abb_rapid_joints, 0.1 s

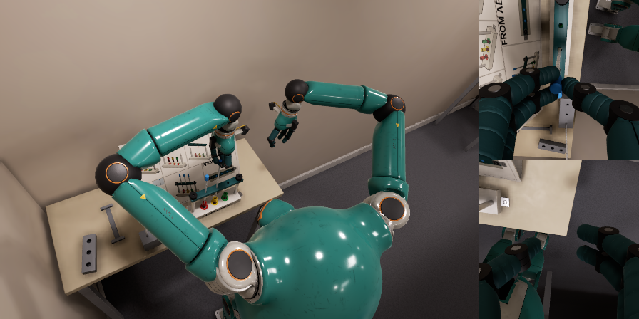R joints 111 58 -81 103 112 -89 138, 420 -121 1096, 0 0 -100, 34 -94 0, 34, tips 0 -26 145, 12 25 147, -12 25 146. L joints 110 65 -69 115 -63 95 -96, 356 132 1147, 2 -3 -100, -99 -13 -2, 1, tips 0 10 145, 12 -8 146, -12 -8 146. Torso joints 486. Base. Camera -137 381 1888, 52 -33 -79, -37 -92 14
T_ROB_R: MoveAbsJ [110.6,58.3,-80.7,103.4,111.7,-89.3,138.3], vmax, fine, tool0;
T_ROB_R: g_MoveTo 34.3;
T_ROB_R: Set_thumb [0.0,-26.3,145.3];
T_ROB_R: Set_index [11.5,25.2,146.5];
T_ROB_R: Set_middle [-11.5,25.0,146.1];
T_ROB_L: MoveAbsJ [110.3,65.1,-68.5,115.0,-63.3,95.4,-95.8], vmax, fine, tool0;
T_ROB_L: g_MoveTo 0.7;
T_ROB_L: Set_thumb [0.0,10.0,144.9];
T_ROB_L: Set_index [11.5,-7.7,146.1];
T_ROB_L: Set_middle [-11.5,-7.7,146.1];
Set_torso [486.3];
Set_base [0.0,0.0,0.0];

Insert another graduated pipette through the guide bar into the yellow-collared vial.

T_ROB_R: MoveAbsJ [110.6,58.2,-80.7,103.4,111.7,-89.3,138.3], vmax, fine, tool0;
T_ROB_R: g_MoveTo 34.4;
T_ROB_R: Set_thumb [0.0,-26.1,145.3];
T_ROB_R: Set_index [11.5,25.4,146.5];
T_ROB_R: Set_middle [-11.5,25.1,146.0];
T_ROB_L: MoveAbsJ [107.6,65.0,-69.4,117.4,-66.0,92.9,-94.9], vmax, fine, tool0;
T_ROB_L: g_MoveTo 0.0;
T_ROB_L: Set_thumb [0.0,5.7,143.0];
T_ROB_L: Set_index [11.5,-5.1,144.9];
T_ROB_L: Set_middle [-11.5,-5.2,145.0];
Set_base [-0.2,0.0,0.0];
